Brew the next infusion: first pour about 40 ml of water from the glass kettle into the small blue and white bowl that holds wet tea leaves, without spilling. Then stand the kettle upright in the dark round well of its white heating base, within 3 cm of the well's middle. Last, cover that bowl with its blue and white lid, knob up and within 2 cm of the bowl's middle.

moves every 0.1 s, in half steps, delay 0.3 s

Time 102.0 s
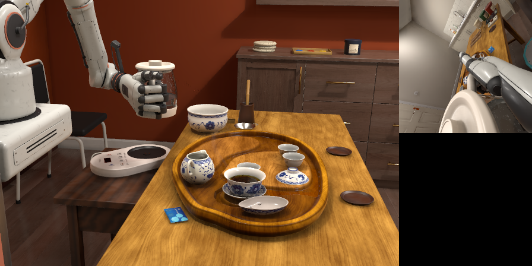C518 R485575604600502504503524403000t593635613i531559581m507566583r482574594l460564598e409488573

R480512598510486507500
R481512591507488506500
R482514582508490508500
R484514568508492508500
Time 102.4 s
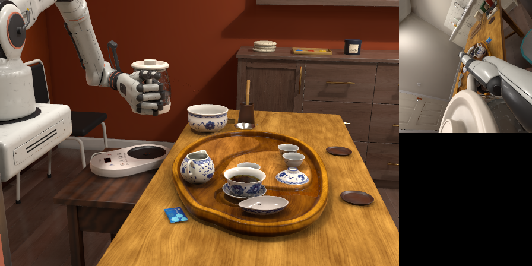C518 R480579626599502511510526404000t593635613i531559581m507566583r482574594l460564598e405502578

R489512555
R493508543507494506500
R494504531507494506500
hold
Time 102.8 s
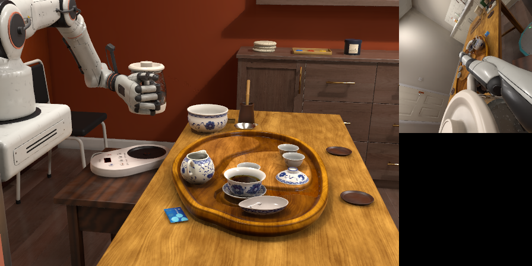C518 R477583642599502513512526404000t593635613i531559581m507566583r482574594l460564598e402519581

R500494504
hold
R501494502506498508500
hold
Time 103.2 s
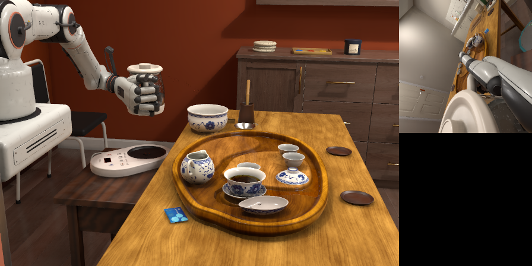C518 R476585646599502515514526405000t593635613i531559581m507566583r482574594l460564598e401525581

hold
hold
R502494499509500509500
R502496499
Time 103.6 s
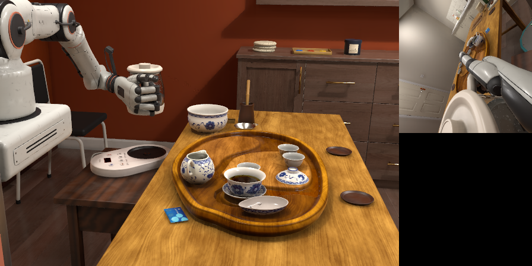C518 R476585646599502516515526405000t593635613i531559581m507566583r482574594l460564598e401524581

R500506500e500516500
R499520498506500508500
R499534498e500536500
R500536500
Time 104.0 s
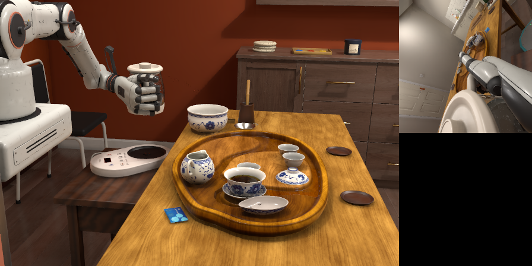C518 R476586646599503516514527405000t593635613i531559581m507566583r482574594l460564598e401526581

hold
hold
hold
hold
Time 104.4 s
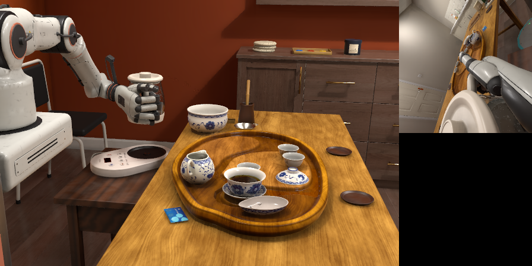C518 R476593646599502516515526405000t593635613i531559581m507566583r482574594l460564598e401533581

hold
hold
hold
hold
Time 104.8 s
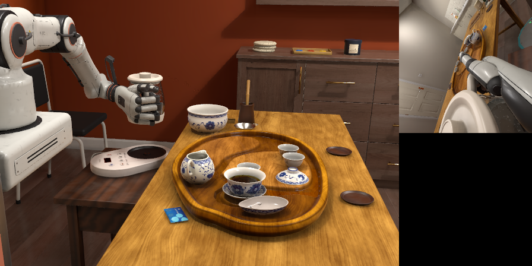C518 R476593646599503516515527405000t593635613i531559581m507566583r482574594l460564598e401532581

hold
hold
hold
hold
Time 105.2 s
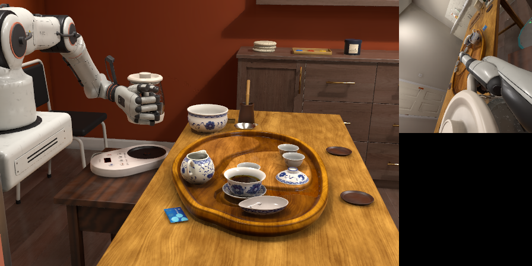C518 R476593646599503516515527405000t593635613i531559581m507566583r482574594l460564598e401532581

hold
hold
R501494497
hold
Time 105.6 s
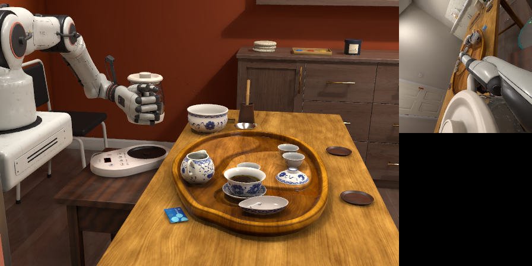C518 R476593646599503516515527405000t593635613i531559581m507566583r482574594l460564598e401532581

R499492498
hold
hold
hold
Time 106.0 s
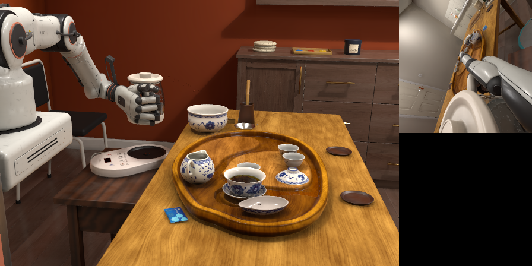C518 R476593646599503516515526405000t593635613i531559581m507566583r482574594l460564598e401531581

hold
hold
hold
hold
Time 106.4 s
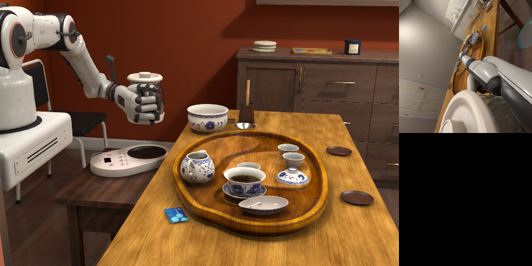C518 R476593646599503516515527405000t593635613i531559581m507566583r482574594l460564598e401531581

hold
hold
hold
hold
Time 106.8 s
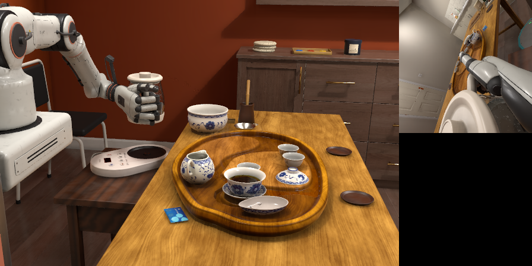C518 R476593646599503516515527405000t593635613i531559581m507566583r482574594l460564598e401531581

hold
hold
hold
hold
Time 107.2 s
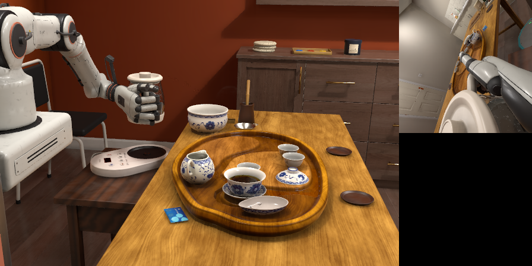C518 R476593646599503516515527405000t593635613i531559581m507566583r482574594l460564598e401531581

R505494502508494508500
R511494506508488508500
R516494512506480508500
R520496515506476508500
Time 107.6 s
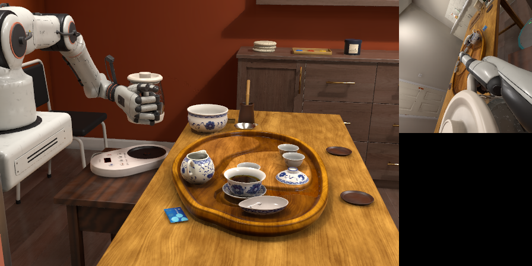C518 R476593646598503518517527405000t593635613i531559581m507566583r482574594l460564598e401530581

R517494514506478508500
R511494510506484508500
R505494507
hold
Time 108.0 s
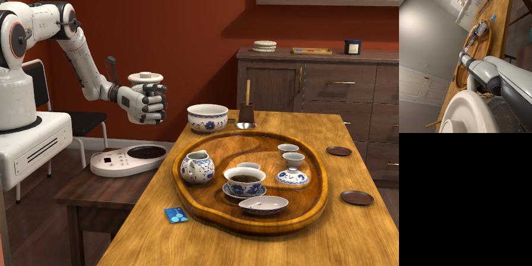C518 R480593650594502533531526409000t593635613i531559581m507566583r482574594l460564598e402522581

R499494498505498511500
R499494498
hold
hold
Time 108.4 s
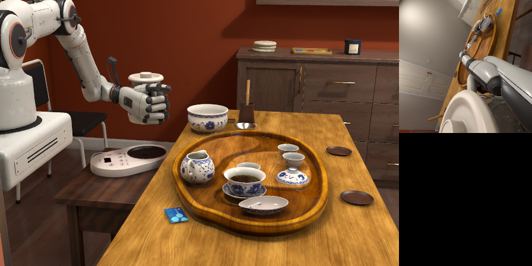C518 R480593651593502537535527410000t593635613i531559581m507566583r482574594l460564598e403519581

hold
R501496497
R503496497
hold
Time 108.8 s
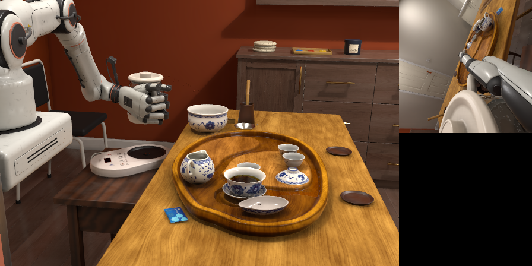C518 R480593651593502537535527410000t593635613i531559581m507566583r482574594l460564598e403519581

R501494497504500509500
hold
hold
R500500500
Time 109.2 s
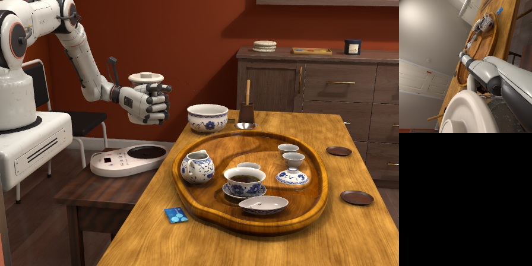C518 R481593651593503537535527410000t593635613i531559581m507566583r482574594l460564598e403519581

R500510500e500520500
R501526497e500534500
R501536497e500540500
R500542500e500546500
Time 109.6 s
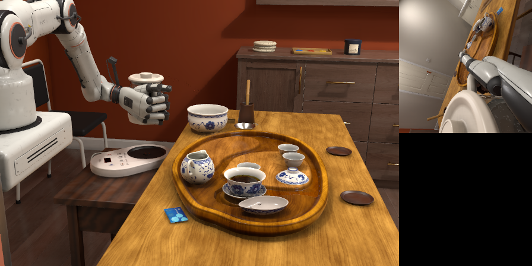C518 R481595651593503536534526410000t593635613i531559581m507566583r482574594l460564598e403521581

R499552498e500552500
R499552498e500550500
R501542497e500540500
R501536497e500536500
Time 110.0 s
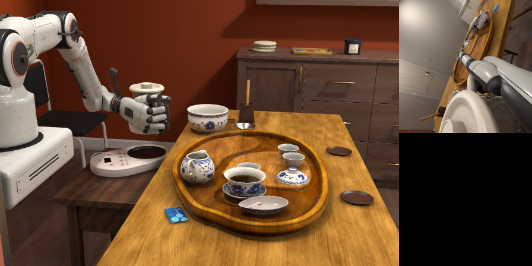C518 R481606651593502536534526410000t593635613i531559581m507566583r482574594l460564598e403533581

R501536497e500536500
R499532498e500530500
R499518498
hold
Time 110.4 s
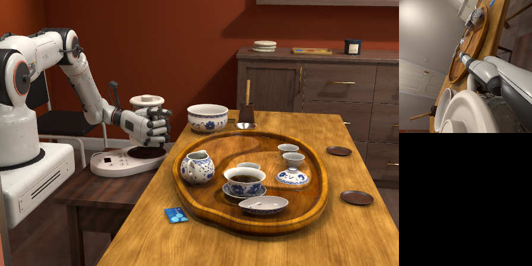C518 R481616651593502536534526410000t593635613i531559581m507566583r482574594l460564598e403543581

hold
hold
hold
hold
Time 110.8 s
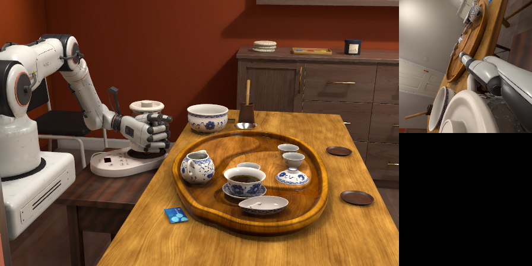C518 R481619651593502537535527410000t593635613i531559581m507566583r482574594l460564598e403545581

R499496498504502509500
R496498495504504509500
R495500493506508508500
R494500492506508508500
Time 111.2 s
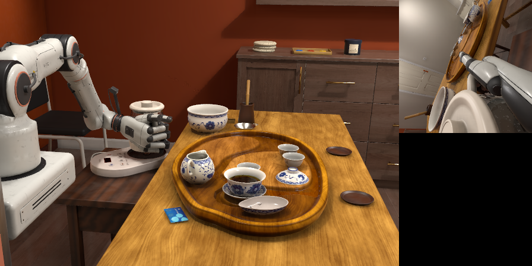C518 R481619651593503536534526410000t593635613i531559581m507566583r482574594l460564598e403545581

R494500492504508509500
R492500492506508508500
R493500494506508508500
R495500493506508508500
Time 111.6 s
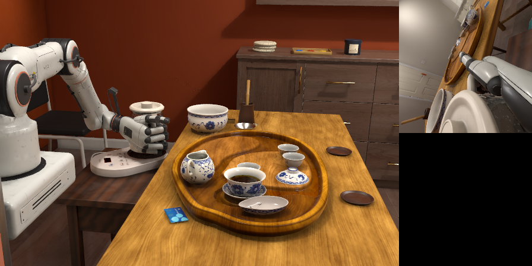C518 R479620649595503531529526408000t593635613i531559581m507566583r482574594l460564598e402549581

R495500493506508508500
R495500493506508508500
R494500492506508508500
R495498493506508508500
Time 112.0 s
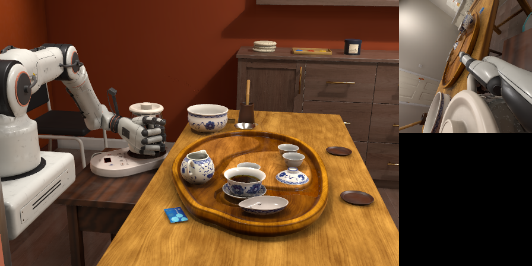C518 R478621647597503526524527407000t593635613i531559581m507566583r482574594l460564598e402553581

R495500493506508508500
R498504496
R500504500
R500506500507500506500
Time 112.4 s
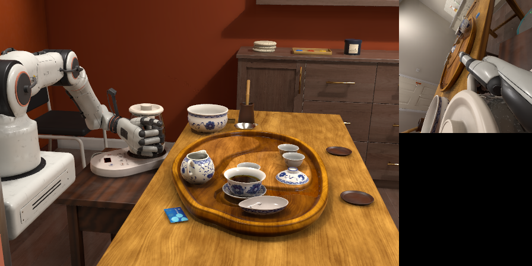C518 R477622645598504520518526405000t593635613i531559581m507566583r482574594l460564598e402557581

R500506500
R500504500
R500504500508500508500
R500506500
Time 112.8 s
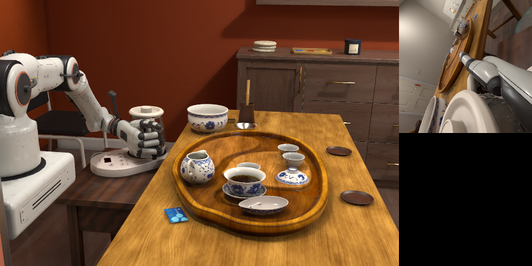C518 R477625645598503519518526405000t593635613i531559581m507566583r482574594l460564598e402560581

R500506500
R501504502
R501506502
R501494497
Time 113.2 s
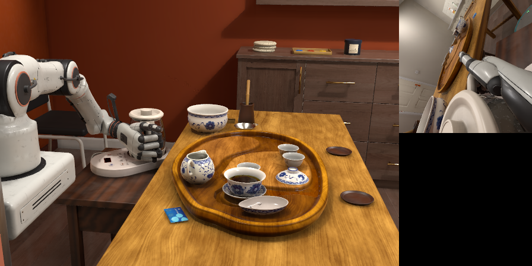C518 R477626645598502519518527405000t593635613i531559581m507566583r482574594l460564598e402563580

hold
hold
hold
hold
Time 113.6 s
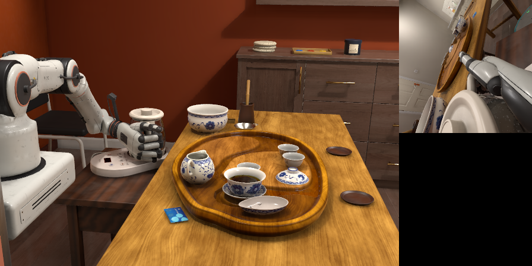C518 R477627645598503520518527405000t593635613i531559581m507566583r482574594l460564598e402561580

hold
R500498500488500497500i501503499m500501500r500499499l499500498
R502500499479500496500i501505510m500500508r500497504
R501504497487500501500i500515536m500511540r500501523l499507509
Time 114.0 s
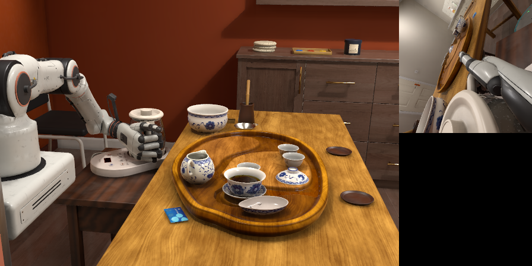C518 R477627645598503519518527405000t593635613i531559581m507566583r482574594l460564598e402562580

Ri500526547m500523552r500506533l498512514
Ri501529539m501525542r501513530l499512514
Ri501515514m501516517r501508512l498508507
Ri500504503m500505504r500506505l499503503
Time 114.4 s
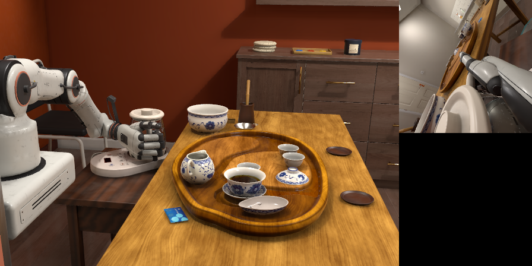C518 R476626646598501519519517403000t592636613i531572615m507573620r483573616l459569606e401569579

R502500495i500506506m500509508r499509508l499506506
R501496488497500499500i500508508m499510509r499510509l500506506
R502488479493500499500r499507507l500505505
R502474475491500500500
